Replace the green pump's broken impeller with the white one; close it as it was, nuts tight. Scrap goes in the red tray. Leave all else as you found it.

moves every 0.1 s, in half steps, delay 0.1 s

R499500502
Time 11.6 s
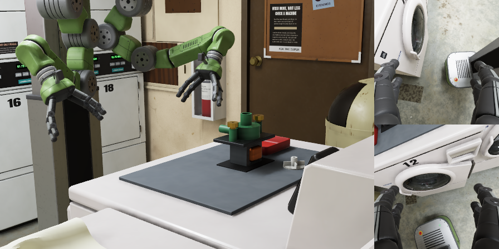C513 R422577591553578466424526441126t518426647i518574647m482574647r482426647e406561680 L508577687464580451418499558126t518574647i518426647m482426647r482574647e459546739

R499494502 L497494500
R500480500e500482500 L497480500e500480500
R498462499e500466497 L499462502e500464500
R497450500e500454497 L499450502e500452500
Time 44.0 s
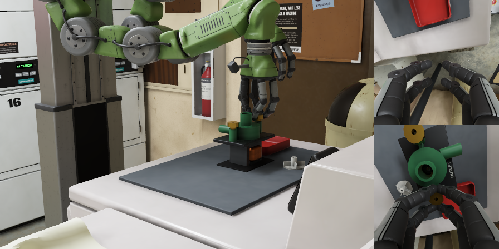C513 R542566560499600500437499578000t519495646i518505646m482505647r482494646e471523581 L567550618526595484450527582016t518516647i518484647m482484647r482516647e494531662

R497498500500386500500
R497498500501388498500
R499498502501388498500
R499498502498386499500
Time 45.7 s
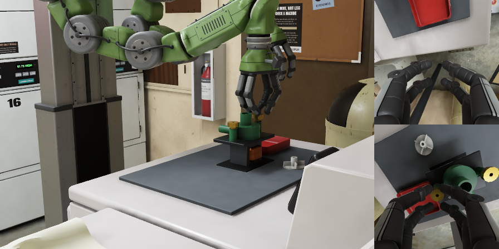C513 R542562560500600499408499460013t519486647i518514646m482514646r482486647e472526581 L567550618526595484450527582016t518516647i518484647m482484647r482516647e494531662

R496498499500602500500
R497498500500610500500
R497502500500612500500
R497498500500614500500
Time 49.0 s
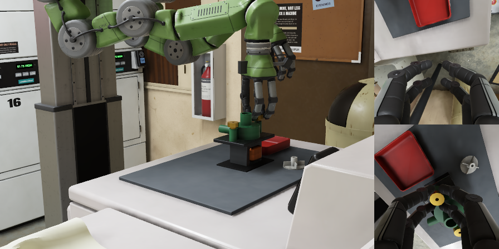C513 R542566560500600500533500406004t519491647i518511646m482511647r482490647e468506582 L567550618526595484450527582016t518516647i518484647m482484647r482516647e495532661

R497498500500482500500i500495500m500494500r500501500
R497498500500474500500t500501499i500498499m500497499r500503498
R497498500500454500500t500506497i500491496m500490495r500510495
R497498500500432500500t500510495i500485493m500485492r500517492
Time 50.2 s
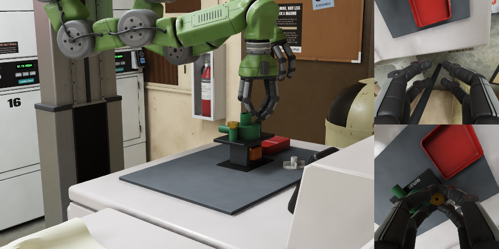C513 R542566560500600500595500531000t519496646i518507646m482506646r482495646e468512582 L567550618526595484450527582016t518516647i518484647m482484647r482516647e495532661

R498498503500386500500
R498498503500386500500
R497498500500386500500
R497498500500386500500
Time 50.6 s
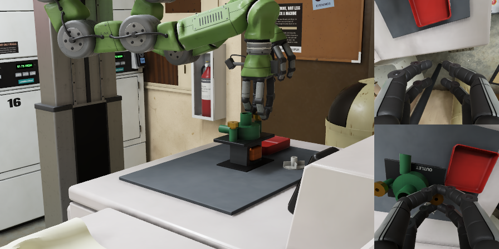C513 R542566560500600500542500591000t519498646i518504645m482506646r482495646e469516582 L567550618526595484450527582016t518516647i518484647m482484647r482516647e495532661

R497498500500386500500
R497498500500386500500
R497498500500388500500
R499498502500386500500
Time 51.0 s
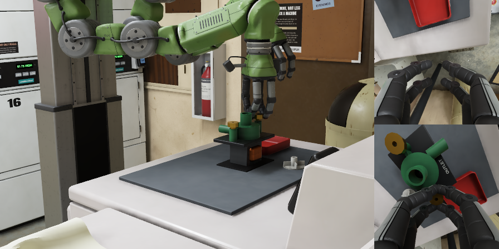C513 R542566560499600500463500593000t519498645i518504645m482506646r482495646e470519582 L567550618526595484450527582016t518516647i518484647m482484647r482516647e495532661

R499498502500386500500
R499498502500386500500
R499498502500388500500
R498498503500386500500
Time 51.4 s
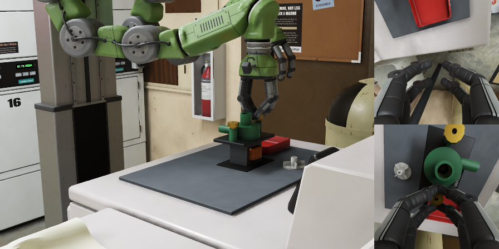C513 R542566560499600500407500537000t519498645i518505646m482506646r482495646e471523581 L567550618526595484450527582016t518516647i518484647m482484647r482516647e495532661

R498498503500386500500
R498498503500394500500
R496498502500432500500
R496498502501472498500
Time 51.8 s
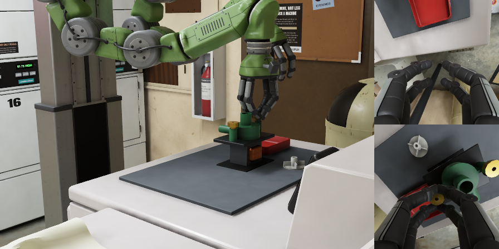C513 R542566560500600499409499459000t519498645i518505646m482506647r482495646e471526581 L567550618526595484450527582016t518516647i518484647m482484647r482516647e495532661

hold
hold
R498496503
R499492502t500503497i500491495m500489494r500511494
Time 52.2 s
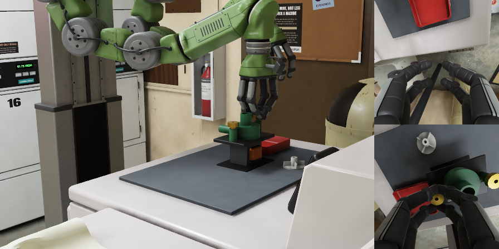C513 R542566560500600500415500448000t519499645i518505646m482506647r482495646e471526581 L567550618526595484450527582016t518516647i518484647m482484647r482516647e495532661

R499484502t500494500i500501499m500500498r500500498
R496476502498506499500t499488501i500508501m500507500r500492500
R496478502498530499500t499488502i500510501m500508500r500491500
R494490501500556500500
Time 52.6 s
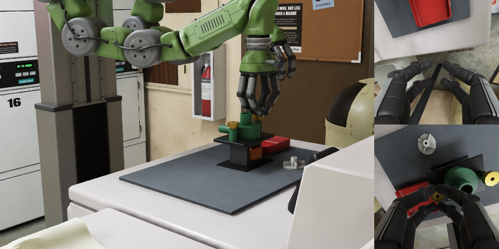C513 R542562560501600499413500451003t519490646i518509646m482509646r482491646e471525581 L567550618526595484450527582016t518516647i518484647m482484647r482516647e495532661

R497496500502584501500i500504500
R498498499502602501500i500501500
R497500498500612500500
R496500499500614500500
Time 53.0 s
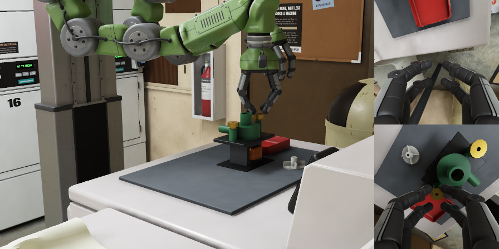C513 R542562560500600500401500511014t518485647i518515646m482514646r482486646e471521581 L567550618526595484450527582016t518516647i518484647m482484647r482516647e495532661

R497498500500614500500
R497496500500612500500
R497498500500612500500
R497500500500612500500e498486499
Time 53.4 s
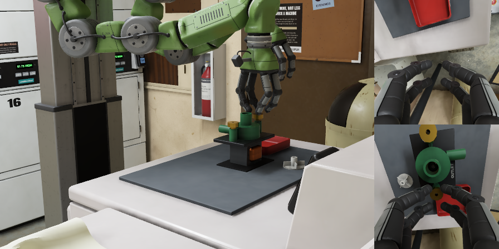C513 R542562560500600500440500580014t518485647i518515646m482515646r482485646e470516582 L567550618526595484450527582016t518516647i518484647m482484647r482516647e495532661

R496500499500612500500
R496500499500614500500
R497498500500614500500
R497496500500612500500
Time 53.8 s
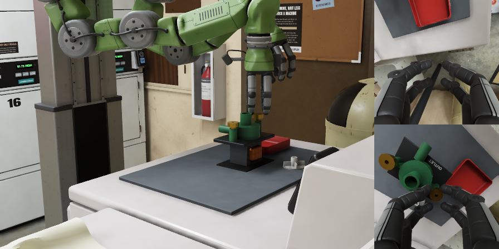C513 R542562560500600500517500599014t518485647i518515646m482515646r482485646e469513582 L567550618526595484450527582016t518516647i518484647m482484647r482516647e495532661

R497496500500612500500e500484500
R497498500500614500500e501496498
R497500500500612500500e501502498
R496498499500612500500e500500500
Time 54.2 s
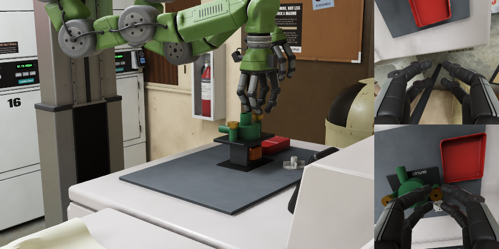C513 R542562560500600500583500555014t518485647i518515646m482515646r482485646e469510582 L567550618526595484450527582016t518516647i518484647m482484647r482516647e495532661

R496498499500612500500e498502499
R497500500500612500500e500500500
R497500500500614500500e500502500
R497498500500612500500e500502500
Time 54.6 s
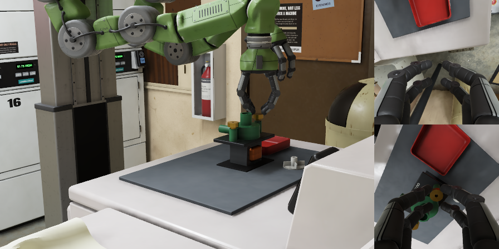C513 R542562560500600500598500479014t518485647i518515646m482515646r482485646e469510582 L567550618526595484450527582016t518516647i518484647m482484647r482516647e495532661

R494504501500614500500
R497508500498610499500e497504500
R497514500498592499500
R497516500500568500500
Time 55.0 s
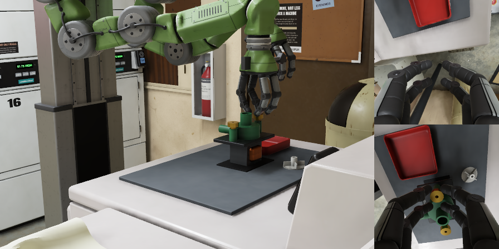C513 R542564560500600500553500415014t518485647i518515646m482515646r482485646e468510582 L567550618526595484450527582016t518516647i518484647m482484647r482516647e495532661

R497508500501538498500
hold
R496500499500502500500
hold
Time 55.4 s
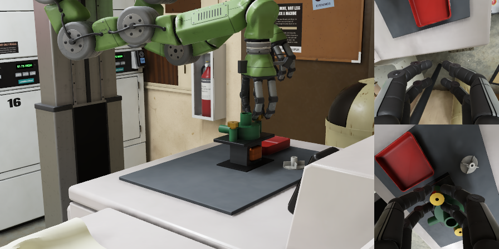C513 R542565560500600500532500405014t518485647i518515646m482515646r482485646e468510582 L567550618526595484450527582016t518516647i518484647m482484647r482516647e495532661

hold
Rt500503500i500498500m500498500r500502500
R497498500498498499500t500505500i500495500m500496500r500504500
R497498500498496499500t500505500m500496500
R497498500500494500500t500505500i500495500m500495500r500504500
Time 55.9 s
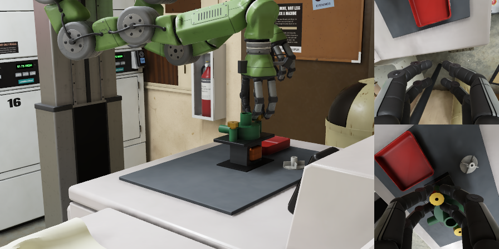C513 R542566560500600500533499405008t518489647i518512647m482512646r482488646e468510582 L567550618526595484450527582016t518516647i518484647m482484647r482516647e495532661

R496498502500492500500t500505500i500495500m500495500r500504500
R497500500500490500500t500505500i500495500m500495500r500504500
R497500500500482500500i500495500m500495500r500505500
R497498500500472500500t500502499i500496499m500496499r500503499
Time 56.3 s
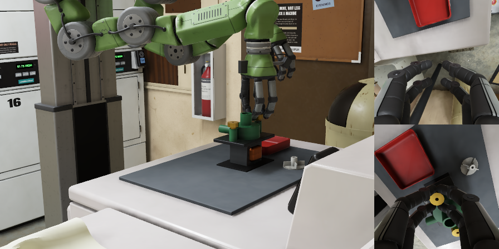C513 R542566560500600500539500408000t518494647i518508647m482509647r482491647e468511582 L567550618526595484450527582016t518516647i518484647m482484647r482516647e495532661

R497498500500452500500t500508496i500489495m500489495r500510495
R497500500500432500500t500510495i500486493m500487493r500513494
R498498503501410498500
R498498503501396498500i500486494m500488495
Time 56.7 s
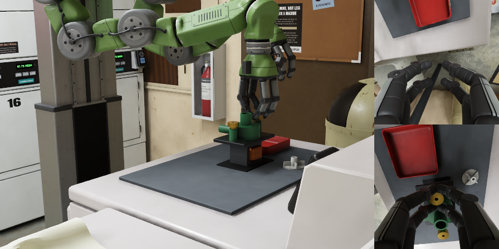C513 R542566560500600500571500430000t519495646i518507647m482505646r482494646e468512582 L567550618526595484450527582016t518516647i518484647m482484647r482516647e495532661

R498498503500388500500t500510495i500485493m500487494r500512494
R498498503500386500500t500511495i500484492m500486493r500514493
R499498502500386500500t500512494i500482491m500484492r500515492
R498498503500386500500
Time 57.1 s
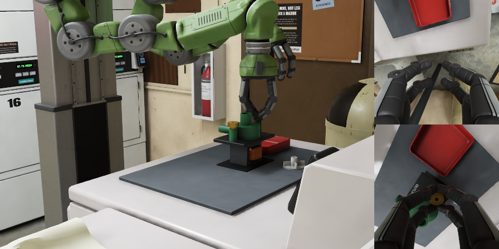C513 R542566560500600500600500502000t519496646i518507647m482505646r482494646e468515582 L567550618526595484450527582016t518516647i518484647m482484647r482516647e495532661

R498498503500386500500
R496498502500386500500t499508496i500486493m500486493r500514494
R496498502500386500500t499509496i500484492m500485493r500516493
R496498502500386500500
